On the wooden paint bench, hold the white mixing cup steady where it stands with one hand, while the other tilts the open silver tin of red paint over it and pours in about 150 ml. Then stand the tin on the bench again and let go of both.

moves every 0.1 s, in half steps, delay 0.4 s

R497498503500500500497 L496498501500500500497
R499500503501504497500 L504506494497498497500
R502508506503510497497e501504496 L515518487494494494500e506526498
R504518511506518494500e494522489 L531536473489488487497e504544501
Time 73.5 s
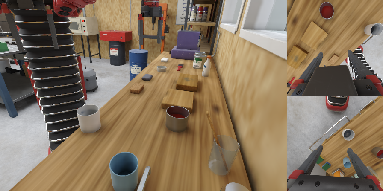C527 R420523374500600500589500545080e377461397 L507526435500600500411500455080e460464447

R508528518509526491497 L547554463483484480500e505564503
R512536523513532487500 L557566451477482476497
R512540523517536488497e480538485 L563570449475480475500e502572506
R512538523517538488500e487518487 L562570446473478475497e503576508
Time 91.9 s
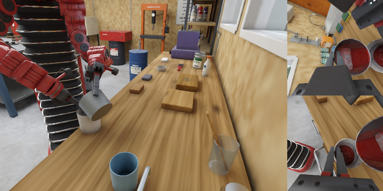C527 R439591398549577542566500425006e363526395 L458564374515541410453583530009e443560479

L519510462520492533500
L517514450518488534500
L511514446516484535500
L504518450518482534500
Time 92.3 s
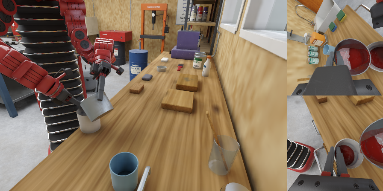C527 R438591398549577542566500424006e363526395 L462566370505558419436565542009e448553467

L494520456517480532500
L484524459516478530500
L473530463518476530500
L465532465516474530500
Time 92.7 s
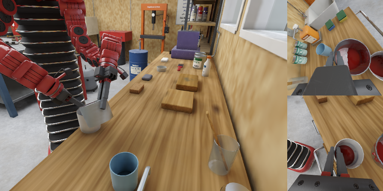C527 R439591398549577542566500424006e363526395 L465569361494568427421542545009e452546452

L457540466515472527500
L452548463515470525500
L454552450513466519500
L461558441511466515500
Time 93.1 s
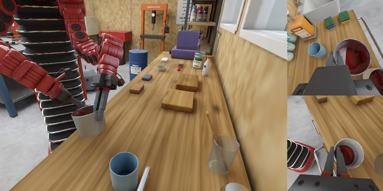C527 R438591398549577542566500424006e363526395 L463574352488574433409519537009e450539441

L476558447507472508500
L489556466503480503500
L499542484
L504536499
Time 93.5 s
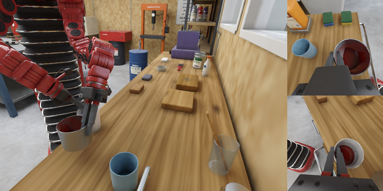C527 R438591398549577542566500424006e363526395 L454584345487578439402499519009e442538431

L503520503
hold
hold
hold
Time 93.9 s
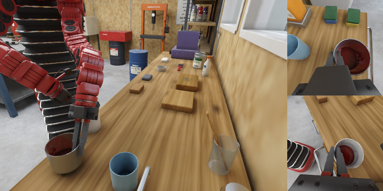C527 R438591398548577542566500425006e363526395 L451595336492580440400495506009e435536423

hold
hold
hold
hold
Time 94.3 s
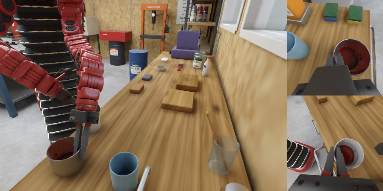C527 R438591398548577542566500425006e363526395 L451598336493579440400495505009e435538423

hold
hold
R499498503500500500521 L499498503500500500523
hold
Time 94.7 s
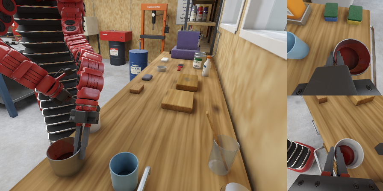C527 R438591398548577542566500425006e363526395 L451598336493579440400495505009e435538423

hold
hold
hold
hold
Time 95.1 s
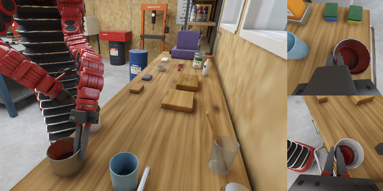C527 R438591398548577542566500425006e363526395 L451598336493579440400495505009e435538423

hold
R495488497 L501486508
R489472493 L501468516
R478450484 L503444528
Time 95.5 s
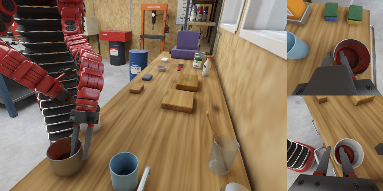C527 R438591398548577542566500425027e363526395 L451598336493579440400495505032e435538423

R469430477 L505420540
R460420469 L506408551
R456416464 L508404561
R459426467 L507414559
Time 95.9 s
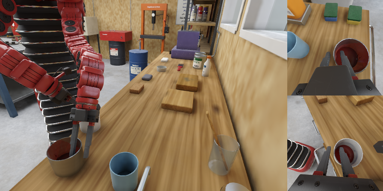C527 R438589398548577542566500425027e363525394 L451596338493580440400495505032e435539425

R467442477 L504434549
R481464487 L504458532
R491482497 L503474514
hold
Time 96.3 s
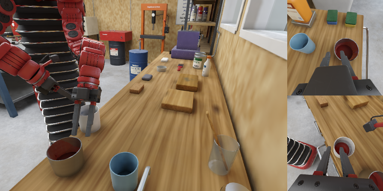C527 R431575392549577541565499424027e357518392 L453580347494579439400496505032e439539433

R499498503
hold
R499498503
hold
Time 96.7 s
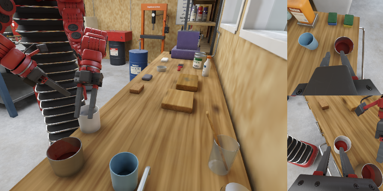C527 R427567388549577542565500424027e354515390 L453571353493579440400496505032e443537438

hold
L501498502
hold
L501496502
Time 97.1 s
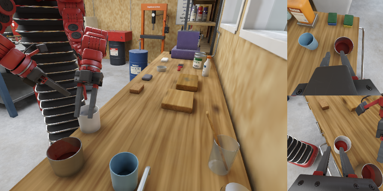C527 R427567388548577542566500425027e354516389 L453571353493580440400495505032e443537438

L501496502
hold
hold
hold
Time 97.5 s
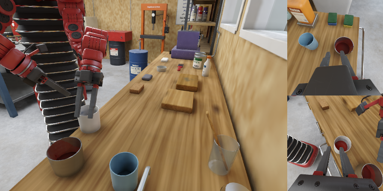C527 R427567388548577542566500425027e354516389 L453571353493579440400495505032e443537438

hold
hold
hold
hold
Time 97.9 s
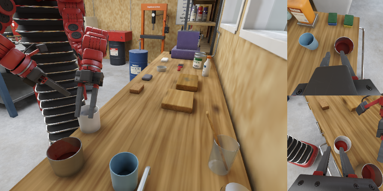C527 R427567388548577542566500425027e354516389 L454571353493579440400495505032e443537438

hold
hold
hold
hold
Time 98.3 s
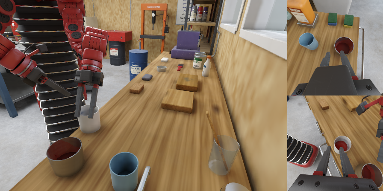C527 R427567388548577542566500425027e354516389 L454571353493579440400495505032e443537438

hold
hold
hold
hold
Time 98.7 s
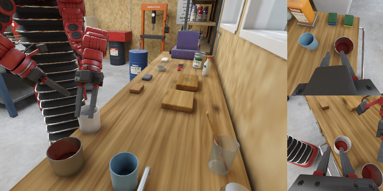C527 R427567388548577542566500425027e354516389 L454571353493579440400495505032e443537438

hold
hold
hold
hold
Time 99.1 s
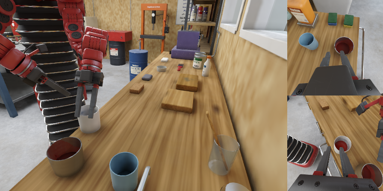C527 R427567388548577542566500425027e354516389 L454571353493579440400495505032e443537438

done
